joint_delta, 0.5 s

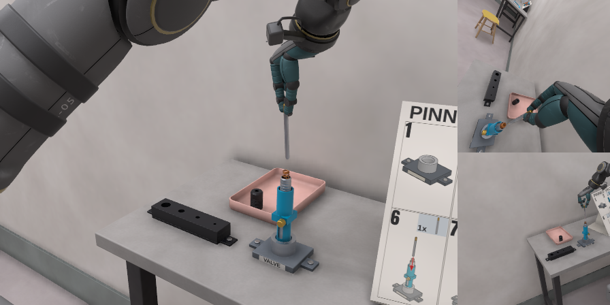R joints 38 43 44 67 4 61 -64, 589 -10 1063, -1 -1 -100, 57 82 -1, 0, tips 12 31 105, 13 47 106, 5 37 61. Torso joints 577. Base. Camera -23 -360 1284, 74 55 -39, 59 -80 -1

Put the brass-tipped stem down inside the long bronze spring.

R508508501508502490485501t500503499i500497499m500500501 B500500500
